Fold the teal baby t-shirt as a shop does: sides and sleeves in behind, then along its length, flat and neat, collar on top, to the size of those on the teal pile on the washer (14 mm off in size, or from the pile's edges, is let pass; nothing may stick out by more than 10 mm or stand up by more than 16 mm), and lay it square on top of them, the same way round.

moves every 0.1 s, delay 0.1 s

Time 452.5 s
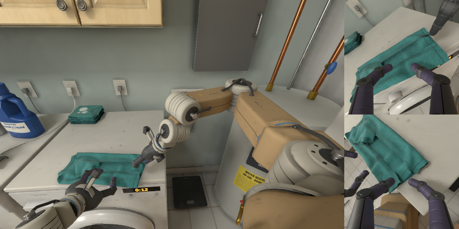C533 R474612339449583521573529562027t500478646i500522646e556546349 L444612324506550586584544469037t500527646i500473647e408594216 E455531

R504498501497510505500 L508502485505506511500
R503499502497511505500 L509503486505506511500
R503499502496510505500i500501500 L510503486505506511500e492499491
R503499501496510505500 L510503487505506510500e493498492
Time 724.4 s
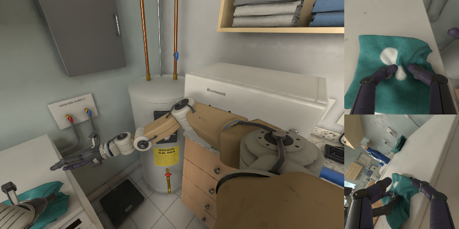C533 R403608331407521470500582558039t500471646i500527647e516563350 L394621305450572548570500572017t500519644i500485644e420595210 E446531

Lt500500501i500498501
Lt500500501i500498501
hold
Lt500501500i500498501
hold
Re496498499 Lt500501500
Re491493498 Lt500500501i500499501
Re487489497
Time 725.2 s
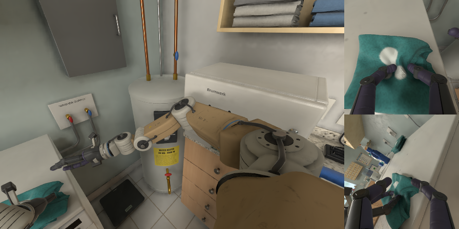C533 R403608331407521470500582558039t500471646i500527647e516562350 L394621305450572548570500572021t500520645i500482645e420595210 E446531

Re485488496 Li500499501
Re487490496
Re489492496
hold
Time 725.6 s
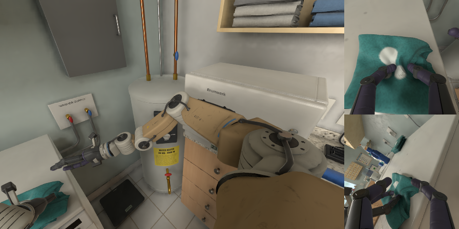C533 R403608332407521470500581558039t500471646i500527647e511557350 L394621305450572548570500572021t500520646i500482646e420595210 E446531

hold
hold
hold
E514501
E542504
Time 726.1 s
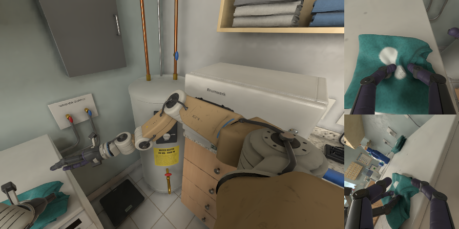C533 R403608332407521470500581558039t500471646i500527647e510556349 L394621305450572549570500572021t500520646i500481646e420595211 E446531

E577506
E609509
E631510
E635511
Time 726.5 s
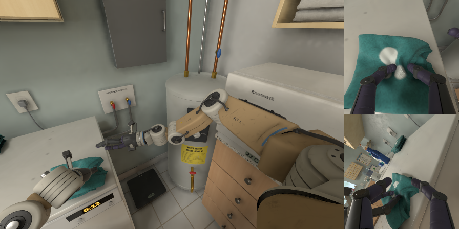C534 R450608361403521508522581554039t500471646i500527647e556555336 L432620339472572564592500540021t500520646i500481646e419594243 E468533

E626510
E601508
E564505
hold
